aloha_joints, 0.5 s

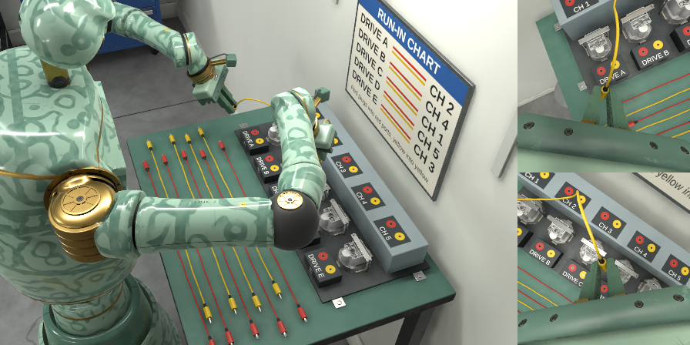R joints 101 27 -94 99 93 -80 -128, 575 -52 190, 43 20 -88, 70 -70 18, 11. L joints 69 66 -70 133 78 -89 -125, 466 244 137, 49 -11 -86, -57 -79 -22, 11. Torso joints 299. Base. Camera 124 -855 1052, 25 66 -71, 94 -35 0
[1.199, 1.144, -1.215, 2.315, 1.356, -1.546, -2.189, 0.10, 1.770, 0.475, -1.645, 1.725, 1.616, -1.393, -2.238, 0.10, 0.299, 0.000, 0.000, 0.000]

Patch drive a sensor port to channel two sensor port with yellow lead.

[0.889, 1.146, -1.189, 2.381, 0.659, -1.240, -1.740, 0.00, 1.537, 0.284, -1.584, 1.534, 0.998, -1.094, -1.883, 0.00, 0.299, 0.000, 0.000, 0.000]
